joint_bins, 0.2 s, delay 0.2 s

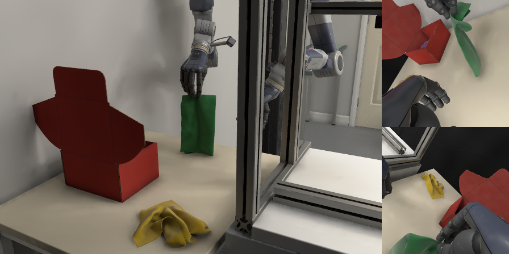R joints -3 -11 -27 124 -17 -71 15, 376 -58 219, 12 2 -99, 97 21 12, 0, tips 13 36 125, 21 51 126, 3 51 127, -12 47 122, -27 49 110. L joints -51 -16 45 109 36 -70 -42, 366 136 131, 0 0 -100, -67 74 0, 40, tips 15 -19 124, 21 -74 125, 4 -74 126, -12 -75 122, -28 -76 109. Torso joints 741. Base. Camera 1452 559 549, -81 -49 -34, -51 86 -3

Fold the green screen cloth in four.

126 128 119 127 107 119 154 0 128 128 128 128 128 128 128 128 128 128 128 128 128 128 128 128 128 128 128 128 128 128 106 128 128 128 128 128 128 128 128 128 128 128 128 128 128 128 128 128 128 128
